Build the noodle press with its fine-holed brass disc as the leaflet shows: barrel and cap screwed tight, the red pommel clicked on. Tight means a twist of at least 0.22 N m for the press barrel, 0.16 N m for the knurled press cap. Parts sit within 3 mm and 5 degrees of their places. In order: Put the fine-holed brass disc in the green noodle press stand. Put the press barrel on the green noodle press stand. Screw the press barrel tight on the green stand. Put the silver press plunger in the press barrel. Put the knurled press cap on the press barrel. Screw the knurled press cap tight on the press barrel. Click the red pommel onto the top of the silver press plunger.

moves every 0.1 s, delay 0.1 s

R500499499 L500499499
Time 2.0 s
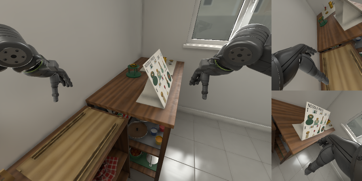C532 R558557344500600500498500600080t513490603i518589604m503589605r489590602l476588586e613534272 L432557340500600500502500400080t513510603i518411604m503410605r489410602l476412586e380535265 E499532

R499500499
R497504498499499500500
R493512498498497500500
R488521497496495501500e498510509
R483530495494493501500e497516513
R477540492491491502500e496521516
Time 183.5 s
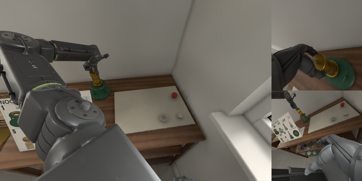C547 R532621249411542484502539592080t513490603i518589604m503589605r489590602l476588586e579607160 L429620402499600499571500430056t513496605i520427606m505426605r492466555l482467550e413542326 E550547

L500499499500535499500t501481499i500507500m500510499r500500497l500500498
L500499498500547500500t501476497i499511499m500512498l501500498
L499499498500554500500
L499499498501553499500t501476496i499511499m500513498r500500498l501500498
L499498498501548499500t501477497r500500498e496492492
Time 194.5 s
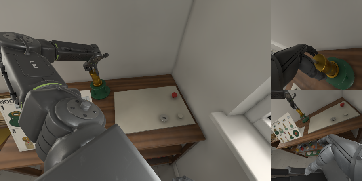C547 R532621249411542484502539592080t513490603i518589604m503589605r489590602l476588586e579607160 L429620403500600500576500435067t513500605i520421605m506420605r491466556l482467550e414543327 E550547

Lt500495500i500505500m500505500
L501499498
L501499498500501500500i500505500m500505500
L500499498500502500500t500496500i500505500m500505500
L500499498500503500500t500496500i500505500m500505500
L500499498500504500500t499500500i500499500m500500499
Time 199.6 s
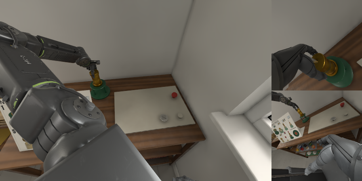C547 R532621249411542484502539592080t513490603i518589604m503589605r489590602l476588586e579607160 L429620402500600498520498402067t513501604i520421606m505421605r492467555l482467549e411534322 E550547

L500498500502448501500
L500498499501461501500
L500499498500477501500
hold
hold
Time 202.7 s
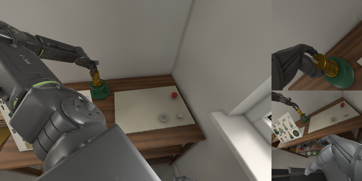C547 R532621249411542484502539592080t513490603i518589604m503589605r489590602l476588586e579607160 L429620402499600499504499400051t513493605i521428605m505428605r492466548l482466543e412532321 E550547

L499498499501526500500r500499499l500499499
L500498499501526500500
L501498499501527500500
L502498499500526500500
L502498499500520499500t497461489m500518496r500499500
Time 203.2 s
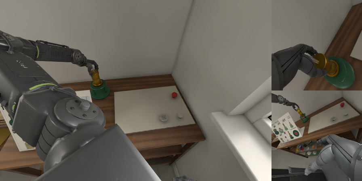C547 R532621249411542484502539592080t513490603i518589604m503589605r489590602l476588586e579607160 L429620402499600500468499405051t517493605i520428605m505429605r492465547l481465542e408538318 E550547

hold
Lt495461489m501518496
hold
hold
Lt494461489
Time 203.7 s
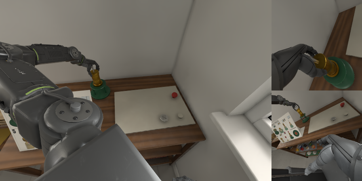C547 R533621249411543484502539592080t513490603i518589604m503589605r489590602l476588586e579607160 L429620402500600499453499412051t518493605i520428605m504429605r492464547l481465542e406544317 E550547

Lt496479497i499510499m501509498
Lt501500500i500500501m500501500
L501498499501500500500t501501500i500499500m500499500
Lt501501500i500498500m500499500
L500499498500498500500t500501500i500498500m500498500
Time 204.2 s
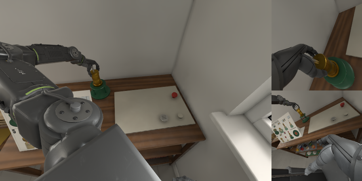C547 R533621249411543484502539592080t513490603i518589604m503589605r489590602l476588586e579607160 L429620402500600500453500412055t517496605i519427606m504428605r492464547l481465542e406544317 E550547

L500499498500495501500t500501500i500497500m500497500
L500499498500489501500t498508499i500492500m500492500r500500502l500501503
L500499499500482500500t497506500m501492500r500501503l500501502
L499499499500476500500t497503500i500497500m501496500r500502506l501502505
L500499499500471500500t498499500i500502500m501500500l501501502e521465515
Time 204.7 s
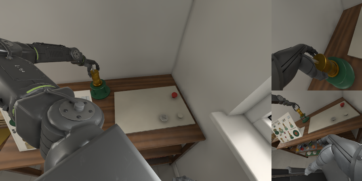C547 R533621249411542484502539592080t513490603i518589604m503589605r489590602l476588586e579607160 L429620402499600500463499407069t516502604i519419606m504421605r492465549l481466544e407540317 E550547

L502500498500469500500t498498500r500500503l501502503
L504500498500465499500r500500502l500501502
L503500499501458499500r500500502
L501498500502450500500l500500501
L499497501503446501500r500500501l500500501
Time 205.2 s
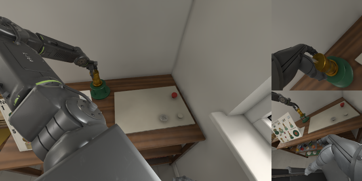C547 R532621249411542484502539592080t513490603i518589604m503589605r489590602l476588586e579607160 L429621402500600497507497400067t513501604i519421606m505420605r492466554l482468548e413531322 E550547

L499497501502446501500
L500497500501452501500
L500498499501462501500
L500498498500477500500
L500499497500489500500
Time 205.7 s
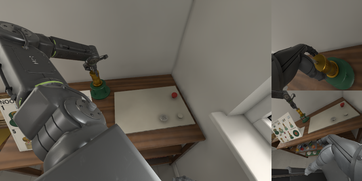C547 R532621249411542484502539592080t513490603i518589604m503589605r489590602l476588586e579607160 L429620403500600500569500428067t513501604i519421606m505420605r492466555l482468549e415538327 E550547

hold
hold
hold
Lt500498500m500501500l501499501
L500500500t500494500i500504500m500505500
Lt500494500
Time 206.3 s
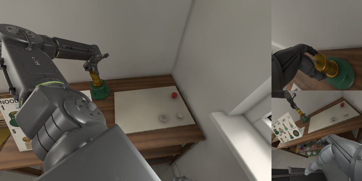C547 R532621249411542484502539592080t513490603i518589604m503589605r489590602l476588586e579607160 L429620402500600499576500435066t513500604i519421606m505421605r492466555l482467550e416539328 E550547

L500499499500501500500t500494500i500504500m500505500
Lt500499500i500504500m500505500
Lm500505500
L500499499500501500500i500504500m500500499
Li500504500m500499500
L500499498500501500500t500497500i500499500m500501500
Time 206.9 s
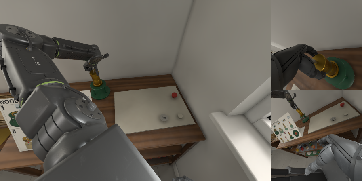C547 R532621249411542484502539592080t513490603i518589604m503589605r489590602l476588586e579607160 L429620403500600499575500434056t513497604i519428606m505427605r492466555l483467550e416539328 E550547

L500499498500502500500t500483499i500505500m500508499r500500499l500500499
L500499498500509500500t502469496i499513499m500515497r500500497l500500498
L500499498500516500500t502461491i499520497m500519495
L500499499501521500500l500500498
L500498499501524500500t500461490i499520497m500520495r500500498l500500498
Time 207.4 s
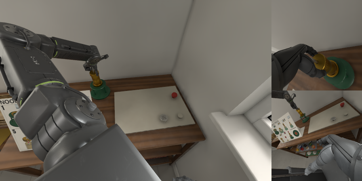C547 R532621249411542484502539592080t513490603i518589604m503589605r489590602l476588586e579607160 L429620402500600499567500426052t516493605i519429605m504429605r492466553l482467548e415538327 E550547

L501498499500525500500t498461490r500500498
L501499499500500500500m501518496r500500498l501500498
Lt492461489r500500498
Lt490461489i501520497r500500498l500500498
hold
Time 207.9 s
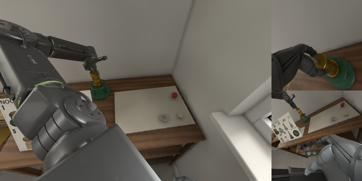C547 R533621249411543484502539592080t513490603i518589604m503589605r489590602l476588586e579607160 L429620402500600499558499419051t519493605i518429605m503430605r492466550l483467546e415536326 E550547

hold
Lt495463490i500519497r500499499l500500499
Lt495482498i500509500m501509499
Lt500501500i499500500m499500500r500500501l500500501
Li500499500m500499500r500501501l500500501
L500498499t500501500i500499500m500499500
L500492499500502500500t500501500i501498500m501498500
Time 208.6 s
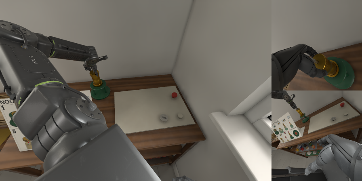C547 R532621249411542484502539592080t513490603i518589604m503589605r489590602l476588586e579607160 L429620402500600499561500420055t517495605i518427605m503428605r492466549l482467545e415536326 E550547

L500484499500503500500t500502500i500497500m500497500
L500470499500505500500t498509499i501492500m501491500r500500502l500500501
L503461499500507500500t497507500m501493500r500500503l500500503
L517462502501510500500t496504500i501497500m502496500
L536471505500512500500t497499500i501501500l501500503
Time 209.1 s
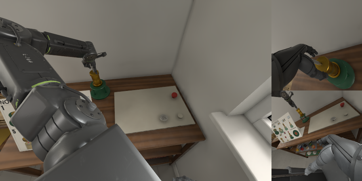C547 R532621249411542484502539592080t513490603i518589604m503589605r489590602l476588586e579607160 L429613402499600499556500417070t516503604i519419605m504420606r492467551l482467546e413532323 E550547

L553487508500513500500r500500502l501501502
L564502510500513500500l500500501
L569512509500513500500l500500501
L571516508501513499500r499500502
L571518505501513499500
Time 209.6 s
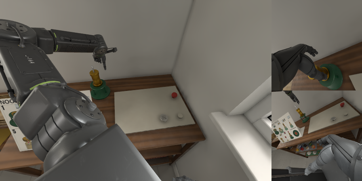C547 R532621249411542484502539592080t513490603i518589604m503589605r489590602l476588586e579607160 L449608406499600499541500409069t513502604i520420605m505419606r492467554l482467549e416537328 E550547

L571519504501513499500
L571520502501513499500
L571521500501513499500
L570521498501513499500
L571521496500513500500
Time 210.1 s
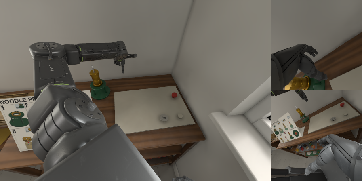C547 R532621249411543484502539592080t513490603i518589604m503589605r489590602l476588586e579607160 L478616408499600500524500403069t513502604i520420605m505419606r491467555l482467550e426556338 E550547

L570520494500513500500
L571520492501513500500
L571520490501514499500
L570521488501514499500e548529507
L569521487501513499500e549525505
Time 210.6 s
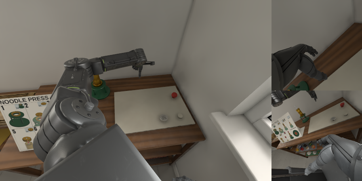C547 R532621249411543484502539592080t513490603i518589604m503589605r489590602l476588586e579607160 L504624407499600499508499400069t513502604i520420605m505419606r491467555l482467550e443574343 E550547

L569521485501513499500
L569521482501513499500
L568521480501513500500
L567522478501513500500
L567522477501514500500
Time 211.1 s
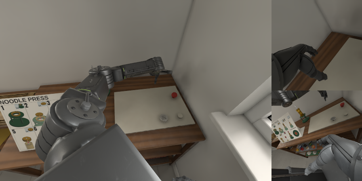C547 R532621249411542484502539592080t513490603i518589604m503589605r489590602l476588586e578607160 L535634401500600500487500401069t513502604i520420605m505419606r491467555l482467550e463583344 E550547

L566523475500514499500
L563523474500513499500
L554523476500511499500
L544521479501510499500
L530518485501507499500
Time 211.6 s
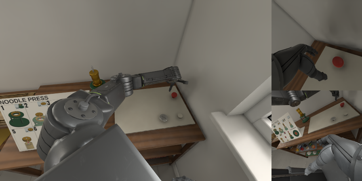C547 R532621249411542484502539592080t513490603i518589604m503589605r489590602l476588586e578607160 L561644392500600499469499405069t513502604i520420605m505419606r491467555l482467550e484589339 E550547

L518515490501505499500
L508509495
hold
hold
hold
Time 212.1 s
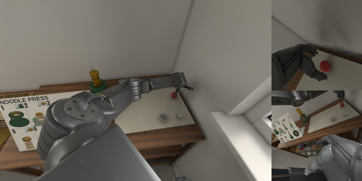C547 R532621249411542484502538592080t513490603i518589604m503589605r489590602l476588586e578607160 L569649388500600500463500407069t513502604i520420605m505419606r491467555l482467550e492591336 E550547

hold
hold
hold
L498499500
Le501496502
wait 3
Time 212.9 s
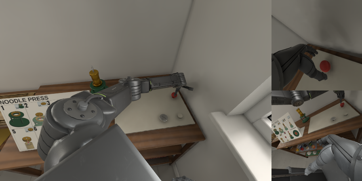C547 R532621249411542484502538592080t513490603i518589604m503589605r489590602l476588586e578607160 L569650388501600500463501407069t513502604i520420605m505419606r491467555l482467550e492591336 E550547

hold
L499503498t500496500i500502500m500502500
L499508498t500494500i500504500m500504500
L499514498i500504500m500504500
L499518499t500499500i500501500m500501500
L499519499500500501500t500493500i500503500m500503499r500499500
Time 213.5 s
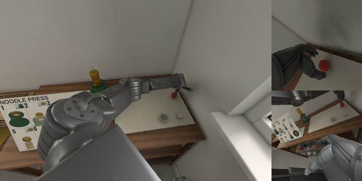C547 R532621249411542484502539592080t513490603i518589604m503589605r489590602l476588586e578607160 L569652388501600500463500407061t513497604i520423605m505423606r491467555l482467550e492591336 E550547

L499518499t499500500i500502500m500502500
L499514499
L499510499
Lt500501500
hold
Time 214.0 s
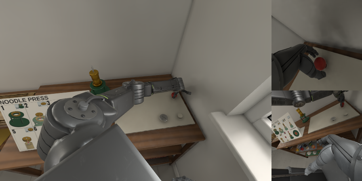C547 R532621249411542484502538592080t513490603i518589604m503589605r489590602l476588586e578607160 L569659388500600500463500407058t512496604i520426605m505425606r491466555l482467550e495593333 E550547

hold
hold
Lt500497500i500502500m500503500
Lt500495500i500505500m500505500
Lt500495500m500505500
Lt500495500i500505500m500505500
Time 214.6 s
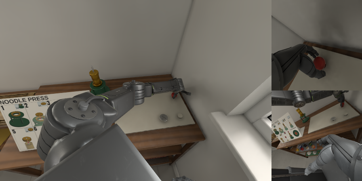C547 R532621249411542484502539592080t513490603i518589604m503589605r489590602l476588586e578607160 L569659388500600500463500407051t512493604i520429605m505429606r491466555l482467550e496593333 E550547

Lt500495500i500505500m500505500
Lt500495500i500505500m500505500
Lt500496500i500505500m500506500
Lt500496500i500505500m500506500
Lt500501500i500505500m500503500
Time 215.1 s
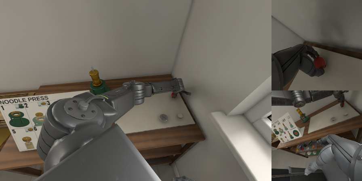C547 R532621249411542484502539592080t513490603i518589604m503589605r489590602l476588586e578607160 L569659388500600500463500407038t513487604i520436605m505436606r491466555l482467550e495593333 E550547

Lt500495500i500502500m500503499
Lt501482496i499507498m500508497r500500498l500500499
Lt503471492i499511497m500512495l500500498
Lt503469491i499513497m500514495r500500498l501500498
Li498516496m500516495r500500498l501499498
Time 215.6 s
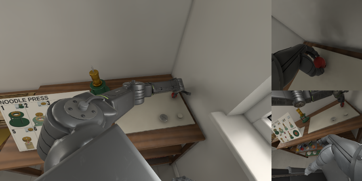C547 R532621249411542484502539592080t513490603i518589604m503589605r489590602l476588586e578607160 L569659388500600500463500407034t513485604i520438605m505438605r491466554l482467548e495593333 E550547

Lr500500498l501499498
Lr500500498l500500498
L499497499t502470490r500500498l500500498
L499493499
L496486500500499500500r500500498l500500498
L490478501
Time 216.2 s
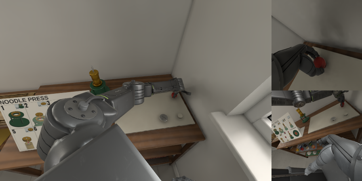C547 R532621249411542484502539592080t513490603i518589604m503589605r489590602l476588586e578607160 L569659388500600500463500407034t513485604i520438605m505438605r492466550l482466545e495593333 E550547

L479472501r500499498l500499498
L465468503500499500500
L453466504500498500500
L444466505499498500500
L439467505499498500500t503470491r500499499e437481515
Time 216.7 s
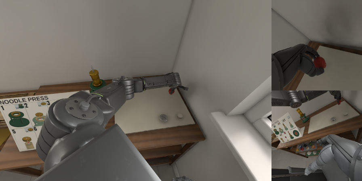C547 R532621249411542484502538592080t513490603i518589604m503589605r489590602l476588586e578607160 L560648389500600501464500407034t513485604i520438605m505438605r492465548l482465543e482591339 E550547

L437468506499498500500e437477512
L436469506e438473509
L436470505499498500500
L436470505
L436470505499498500500
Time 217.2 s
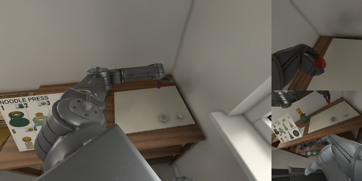C547 R532621249411542484502539592080t513490603i518589604m503589605r489590602l476588586e578607160 L538637391500600500466500406034t513485604i520438605m505438605r492464547l482465543e456582343 E550547

L435469505
L435469505500498501500
L436469506500498501500
L436469506
L436469506499498500500
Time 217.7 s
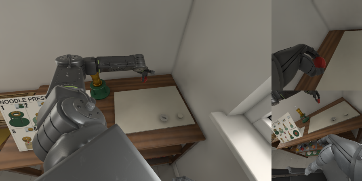C547 R532621249411542484502539592080t513490603i518589604m503589605r489590602l476588586e579607160 L510624394500600500469501405034t513485604i520438605m505438605r492464547l482465543e434566341 E550547

L436469505499497500500
L436469505
L436469505500498500500
L436468505500498500500
L436469505500498500500
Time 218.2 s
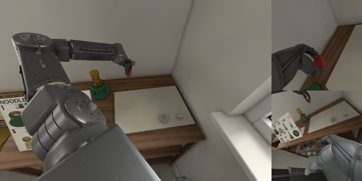C547 R532621249411542484502539592080t513490603i518589604m503589605r489590602l476588586e579607160 L484612397500600500472500404034t513485604i520438605m505438605r492464547l482465543e419543332 E550547

L436469506500498500500e483463470
L436469506500498500500
L436469505500497500500
L436471505
L436474505
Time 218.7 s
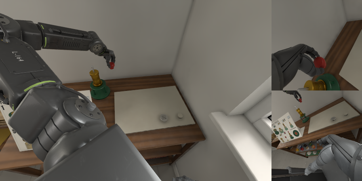C547 R532621249411542484502539592080t513490603i518589604m503589605r489590602l476588586e579607160 L461601399500600500474500403034t513485604i520438605m505438605r492464547l482465543e412528320 E550547

L438478505500498500500
L444487504
L453498503500498501500
L466506502
L480510500500499501500
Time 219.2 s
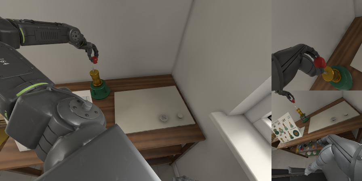C547 R532621249411542484502539592080t513490603i518589604m503589605r489590602l476588586e579607160 L434593402501600500477500403034t513485604i520438605m505438605r492464547l482465543e407527312 E550547

L491509499
L497506499
hold
hold
hold
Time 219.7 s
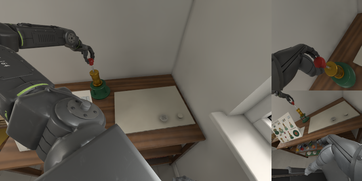C547 R532621249411542484502539592080t513490603i518589604m503589605r489590602l476588586e579607160 L429597403500600500478500403034t513485604i520438605m505438605r492464547l482465543e406529312 E550547

hold
hold
hold
L501498498
L501498497
hold
L501499498
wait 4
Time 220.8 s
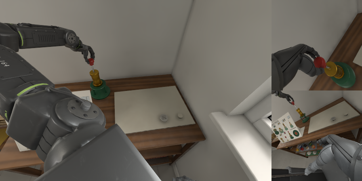C547 R532621249411542484502539592080t513490603i518589604m503589605r489590602l476588586e579607160 L430597402500600500478500403034t513485604i520438605m505438605r492464547l482465543e406528312 E550547

L499499499
L499500499
L499502499
L499504499
L500505499
L500506499
L500506498
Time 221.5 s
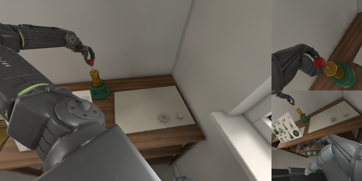C547 R532621249411542484502539592080t513490603i518589604m503589605r489590602l476588586e579607160 L429598403500600500478500403034t513485604i520438605m505438605r492464547l482465543e406529312 E550547

L500506498
L500505498
L500505499
L500506499
L500506499
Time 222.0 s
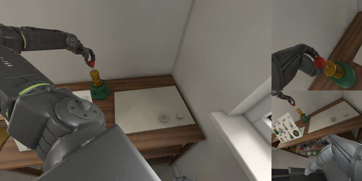C547 R532621249411542484502539592080t513490603i518589604m503589605r489590602l476588586e579607160 L429601403500600500478500403034t513485604i520438605m505438605r492464547l482465543e407530313 E550547

L500506499
L500505499
L500506498
hold
L500502499
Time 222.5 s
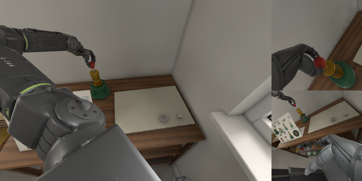C547 R532621249411542484502538592080t513490603i518589604m503589605r489590602l476588586e579607160 L429603403500600500478500402034t513485604i520438605m505438605r492464547l482465543e407530314 E550547

L500500500
hold
hold
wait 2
Lt504469490m500515495
L500500499
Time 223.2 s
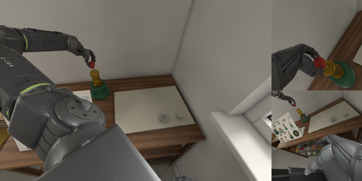C547 R532621249411542484502538592080t513490603i518589604m503589605r489590602l476588586e579607160 L429603403500600500478500402034t513485604i520438605m505438605r492464547l482465543e407530314 E550547

L500497499
L500496499
L500496499
L500496498
hold
hold
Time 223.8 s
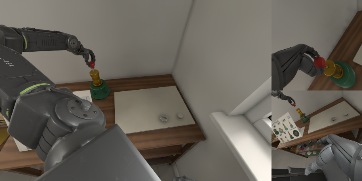C547 R533621249411542484502539592080t513490603i518589604m503589605r489590602l476588586e579607160 L429602402500600499478499403034t514485604i520438605m505438605r492464547l482465543e407530313 E550547

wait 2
L500499499t501479495i499510498m500510497
L500500499t500495500i500502500m500502500
Lt500501500i500499500m500499500
Lt500501500i500499500m500499500
Lt500501500i499498500m500498500
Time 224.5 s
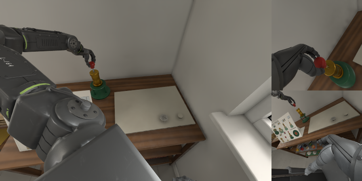C547 R533621249411542484502539592080t513490603i518589604m503589605r489590602l476588586e579607160 L429602403500600500478500403037t514487605i521437605m505437606r492464547l482465543e407530313 E550547

L500498498t500502500i500498500m500498500
L500494498t500506500i500493500m500494500r500500501l500500501
L500488498t500510500i500489500m500489500r500501504l501502502
L498477498t499510500i499488500m500488500r500501503l500501504
L494468497i499493500r500501505l500501503
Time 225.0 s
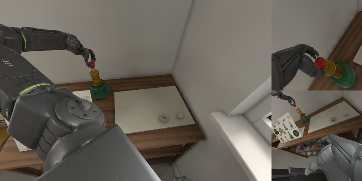C547 R532621249411542484502539592080t513490603i518589604m503589605r489590602l476588586e579607160 L429601403500600500478500403051t514493605i521430606m505430606r492465549l482466544e407530313 E550547

L480464493t499502500
L465467488r500501504l500500501
L452475483r500500502l500500501
L445485481l500500501
L446493482r500500501l500500501
